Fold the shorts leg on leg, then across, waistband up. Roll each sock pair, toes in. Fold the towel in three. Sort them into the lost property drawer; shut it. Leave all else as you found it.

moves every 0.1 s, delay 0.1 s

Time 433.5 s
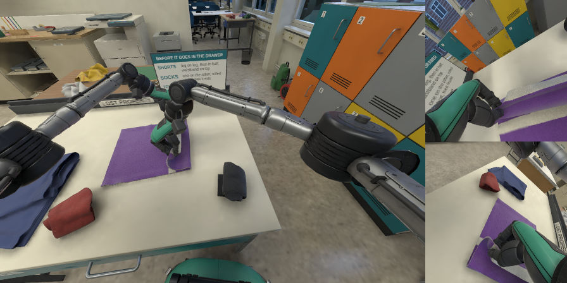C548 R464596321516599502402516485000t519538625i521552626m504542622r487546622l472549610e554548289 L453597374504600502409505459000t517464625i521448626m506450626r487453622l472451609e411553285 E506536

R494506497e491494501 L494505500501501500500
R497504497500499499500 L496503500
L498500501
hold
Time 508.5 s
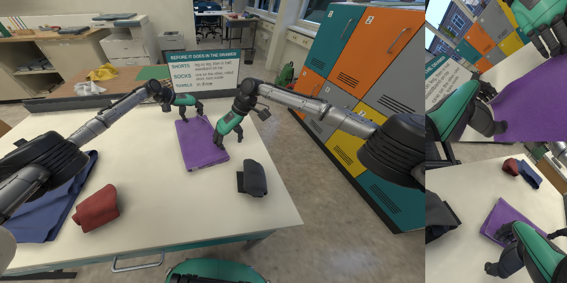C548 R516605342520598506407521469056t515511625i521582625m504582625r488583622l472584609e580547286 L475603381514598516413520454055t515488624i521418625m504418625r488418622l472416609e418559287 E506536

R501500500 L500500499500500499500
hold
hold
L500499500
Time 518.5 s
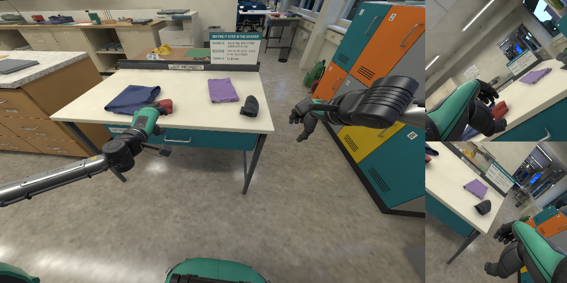C548 R565577333500598517503483598056t515511625i521582625m504582625r488583622l472584609e627537242 L453583349505570571495571430047t515484624i521422625m504422625r488421622l473419609e381556247 E506536

hold
hold
hold
hold
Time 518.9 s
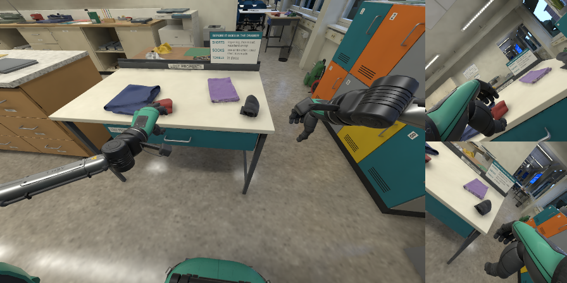C548 R565577332501599517503483598056t515511625i521582625m504582625r488583622l472584609e628537242 L453583349505570571495571430047t515484624i521422625m504422625r488421622l473419609e381556247 E506536

hold
hold
hold
L500505500501500500500
L500512500502500500500
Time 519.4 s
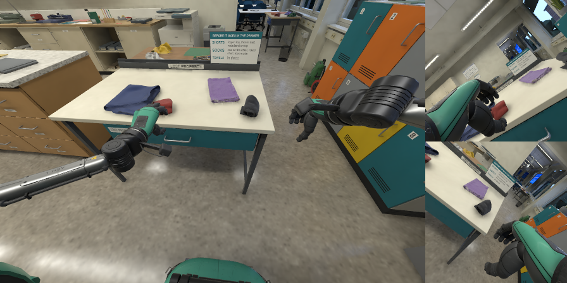C548 R565577332501599517503483599056t515511625i521582625m504582625r488583622l472584609e628537242 L453583349505571571495571430047t515484624i521422625m504422625r488421622l473419609e381556246 E506536

L499520500503500499500
L499526501505500499500
L499532501506500499500
L499536502506500500500
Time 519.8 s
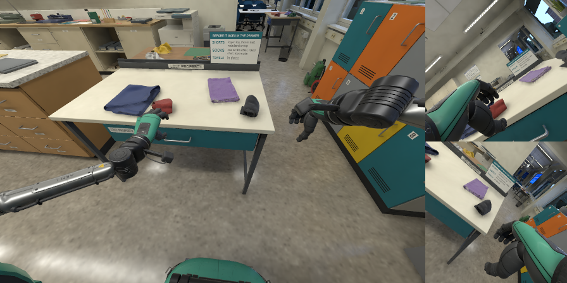C548 R565577332501599517503483599056t515511625i521582625m504582625r488583622l472584609e628537241 L453590350505567574495574433047t515484624i521422625m504422625r488421622l473419609e383560246 E506536

L499537504506500500500
L499537505507500499500e512523501
L498536505507500499500
L498535507507500499500
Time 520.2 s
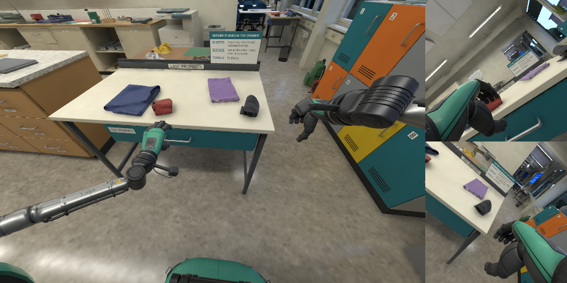C548 R565577332501599517503483599056t515511625i521582625m504582625r488583622l472584609e628537241 L452607352506559581496581441047t515484624i521422625m504422625r488421622l473419609e388572245 E506536

L498535510506500499500
L498534513506500499500
L499530515505500500500
L499525514505500500500
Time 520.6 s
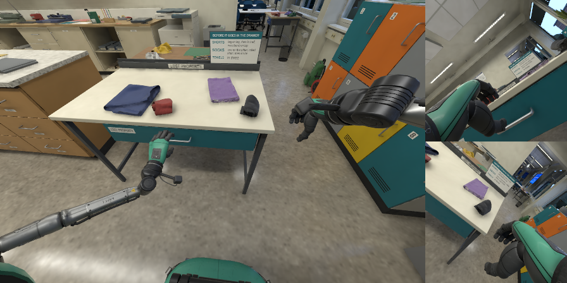C548 R565577332501599517503483598056t515511625i521582625m504582625r488583622l472584609e628537241 L451621356507551586496586449047t515484624i521422625m504422625r488421622l473419609e396581248 E506536

L499518511
L499513508502500500500
hold
L499502501501499500500
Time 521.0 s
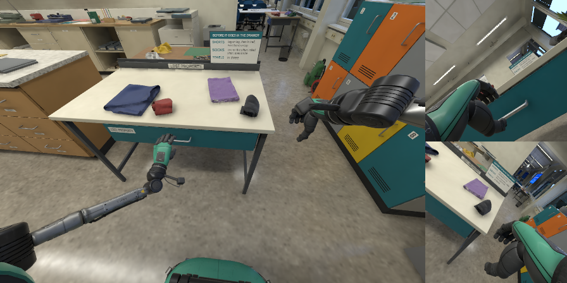C548 R565577332501599517503483599056t515511625i521582625m504582625r488583622l472584609e628537241 L451628361507548588496588453047t515484624i521422625m504422625r488421622l473419609e400585250 E506536

hold
L500500500
Lt500498500i500503500m500503500r500503500l500504500
L500501501t500495500i500505500m500505500r500505500l500506500
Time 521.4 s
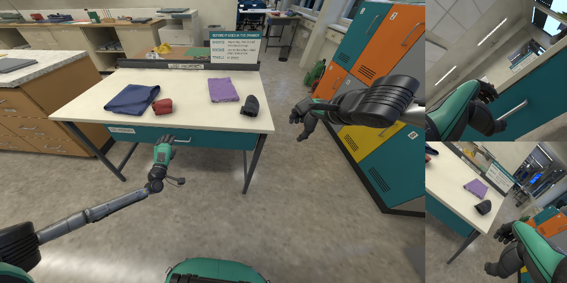C548 R565577332501599517503483599056t515511625i521582625m504582625r488583622l472584609e628537241 L451628361506547588497588453047t515484624i521422625m504422625r488421622l473419609e401585250 E506536

L500502503501500500500i500505500m500505500r500505500
L501504505503500499500t499500500i500501500m500501500
L501506507504500499500t500492499i500504499m500502499
L501507509504500500500t500499500i500501500m500501500
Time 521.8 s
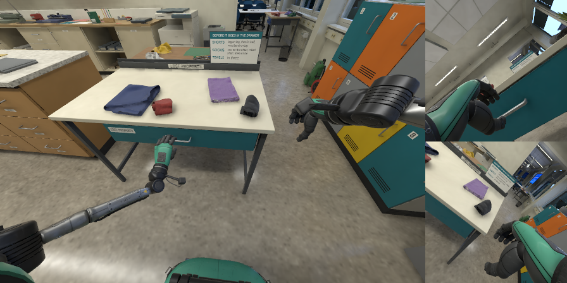C548 R565577332501599517503483599056t515511625i521582625m504582625r488583622l472584609e628537241 L451630363506544589497590456039t515481624i521427625m504427625r488426622l473425609e404587252 E506536

L500507510504500500500t501495500i500503500m500502500
L501507510505500499500t501487497i500507499m500504499
L501507510505500499500t500502500i500499500m500499500
L501507510504500500500m500498501
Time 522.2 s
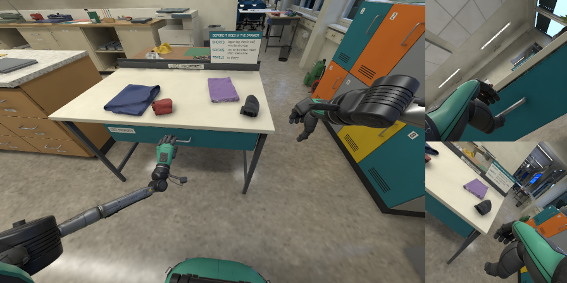C548 R565577332501599517503483599056t515511625i521582625m504582625r488583622l472584609e628537241 L451632367507538592498592462024t516470623i521433624m504430624r488427622l473425609e410590256 E506536

L501506510503500500500m500498501
L501504511502500500500
L501503511
L501503510
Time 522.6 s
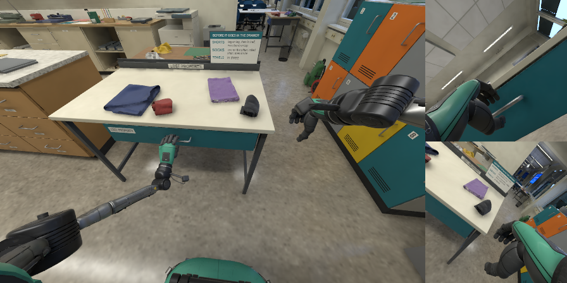C548 R565577332501599517503483599056t515511625i521582625m504582625r488583622l472584609e628537241 L451635371507534594498594466036t515479624i521428625m504428625r488427622l473425609e416591260 E506536

L501503509
L501502507
L501502505
hold
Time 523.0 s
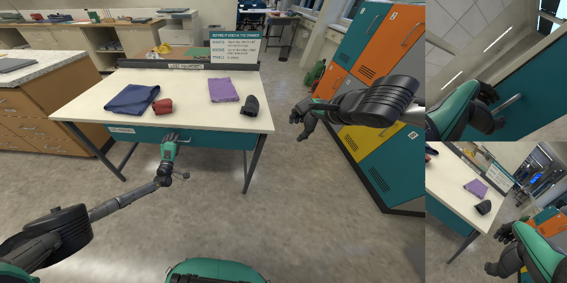C548 R565577332501599517503483599056t515511625i521582625m504582625r488583622l472584609e628537241 L452636375507535594498594465036t515479624i521428625m504428625r488427622l473425609e419591262 E506536

hold
hold
Lt500498500i500502500m500503500r500503500l500503500
Lt500496500i500504500m500505500r500505500l500505500
Lm500505500r500505500l500505500
